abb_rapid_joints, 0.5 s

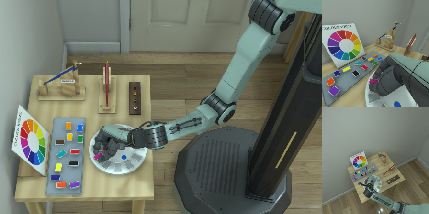R joints -52 16 102 -42 -94 103, 553 369 32, 42 37 -83, 63 -78 -2, 5, tips 21 38 149, 21 72 151, 8 53 82, -14 50 74. Torso joints 550. Camera 279 1141 1460, 6 -58 -81, -98 -18 6
MoveAbsJ [-52.3,16.2,102.3,-42.5,-93.6,103.0], vmax, fine, tool0;
g_MoveTo 5.1;
Set_thumb [20.6,38.0,148.7];
Set_index [21.5,71.7,150.6];
Set_middle [8.0,52.6,82.5];
Set_ring [-13.5,49.5,73.6];
Set_torso [550.2];

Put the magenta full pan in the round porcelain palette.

MoveAbsJ [-52.5,13.8,103.5,-43.0,-89.6,106.5], vmax, fine, tool0;
g_MoveTo 0.0;
Set_thumb [20.7,42.8,147.6];
Set_index [22.1,67.5,149.5];
Set_middle [7.9,52.5,83.0];
Set_ring [-13.5,49.1,74.0];
